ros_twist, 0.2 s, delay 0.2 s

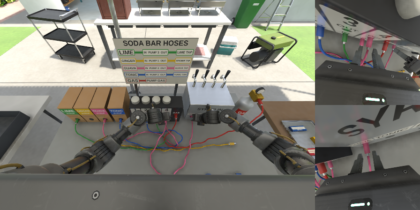R 534 -265 70, 41 23 -88, -5 -96 -27, 28. L 506 -48 135, 42 -32 -85, 2 -93 36, 28. Base. Head 0 54. Camera 125 0 823, 58 0 -81, 0 -100 0

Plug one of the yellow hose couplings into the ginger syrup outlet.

right_twist: {linear: {x: -0.177, y: -0.044, z: 0.075}, angular: {x: 0.02, y: -0.21, z: -0.18}}
right_gripper: {position: 0.028}
left_twist: {linear: {x: -0.123, y: 0.182, z: 0.001}, angular: {x: -0.32, y: -0.03, z: 0.29}}
left_gripper: {position: 0.028}
cmd_vel: {linear: {x: 0.000, y: 0.000}, angular: {z: 0.00}}
head: {pan: 0.00, tilt: 0.00}
